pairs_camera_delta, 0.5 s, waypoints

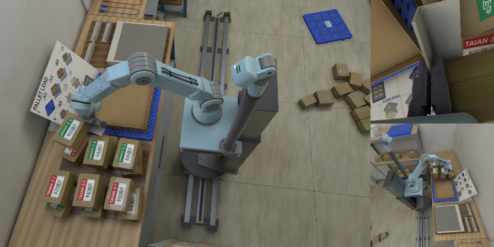R -444 -3 1276, -5 45 89, -36 82 -44, 2. Base. Camera 1391, 0 -39 -92

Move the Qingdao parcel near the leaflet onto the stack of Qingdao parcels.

position x=+108 y=+87 z=-38 rotation rx=-0.5 ry=+13.3 rz=+31.3 grip=-2
